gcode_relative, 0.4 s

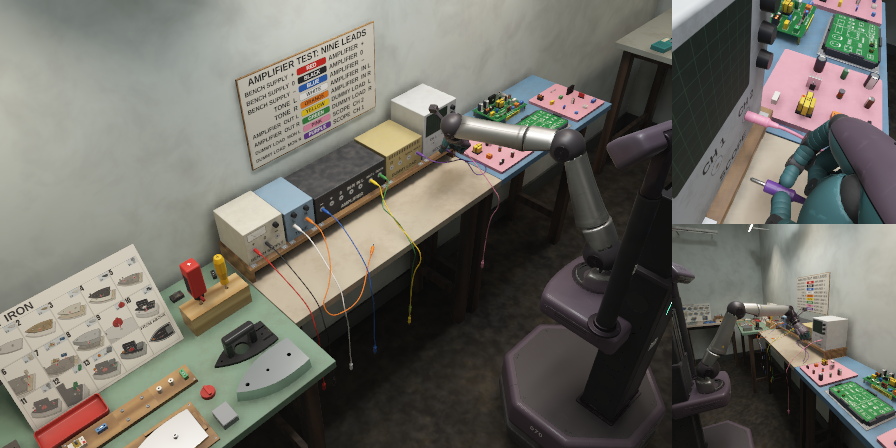R 676 11 906, 42 8 -91, 0 -100 -9, 0, tips 19 35 106, 19 55 108, 7 46 62, -10 43 56, -22 42 51. Base. Camera -464 1393 2113, 60 -46 -65, -65 -76 -6

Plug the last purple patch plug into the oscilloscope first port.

G91 G1 X11.5 Y-0.4 Z0.1 A0.1 B-0.7 C-0.5 S0.0
